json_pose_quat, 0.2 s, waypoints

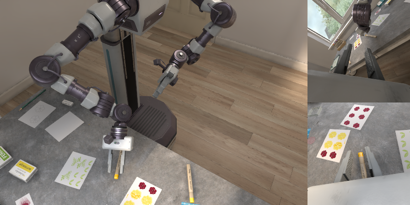R 348 -615 36, 37 -70 -60, -88 -47 0, 34. L 317 -281 151, 10 -98 -15, -49 9 -87, 36. Camera 699 -883 871, -37 57 -73, 84 55 -1
{"right": {"position": [0.348, -0.615, 0.036], "rotation": [0.230, 0.768, -0.461, 0.381], "gripper": 0.034}, "left": {"position": [0.317, -0.281, 0.151], "rotation": [0.129, 0.224, -0.725, 0.638], "gripper": 0.036}}

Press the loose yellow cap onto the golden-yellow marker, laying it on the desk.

{"right": {"position": [0.333, -0.588, 0.092], "rotation": [0.226, 0.767, -0.462, 0.383], "gripper": 0.045}, "left": {"position": [0.317, -0.281, 0.152], "rotation": [0.128, 0.222, -0.723, 0.641]}}
